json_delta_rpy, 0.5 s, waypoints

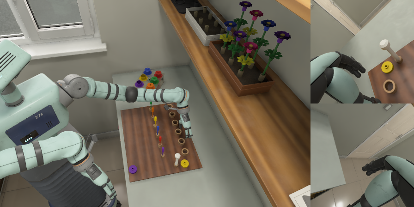R 481 38 363, 0 0 -100, 100 0 0, 81, tips 13 -10 103, 18 89 104, 3 90 105. L 487 528 167, 0 0 -100, -91 41 0, 54, tips 13 -6 105, 18 -72 105, 3 -73 105. Base. Camera 799 -62 1096, -44 51 -74, 75 66 1

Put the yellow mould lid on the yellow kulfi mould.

{"right": {"position": {"x": -0.3, "y": -0.2, "z": 0.6}, "rotation": {"roll": 0.0, "pitch": 0.2, "yaw": 0.0}}, "left": {"position": {"x": -0.3, "y": 0.1, "z": 0.1}, "rotation": {"roll": -0.1, "pitch": -0.3, "yaw": 0.1}, "grip": 0.68, "thumb": {"thumb_x": -0.4, "thumb_y": 0.4, "thumb_z": 0.0}, "index": {"index_x": -0.1, "index_y": 0.6, "index_z": 0.0}, "middle": {"middle_x": 0.1, "middle_y": 0.6, "middle_z": 0.0}}, "base": {"forward": 0.0, "left": 0.0, "turn_left": -7.2}}
